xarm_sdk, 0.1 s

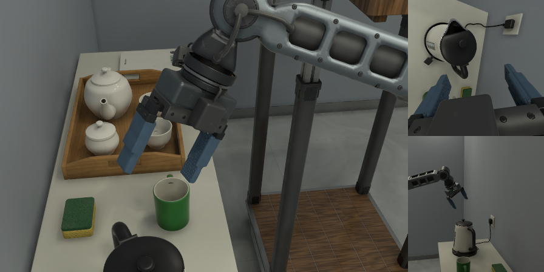R 611 -659 376, 23 -48 -85, 32 -79 53, 94. Camera 1065 -659 756, -80 10 -59, 12 99 0
arm.set_servo_cartesian([611.1, -658.9, 375.6, 148.1, -1.4, 23.0])
arm.set_gripper_position(850)

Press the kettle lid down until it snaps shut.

finish()
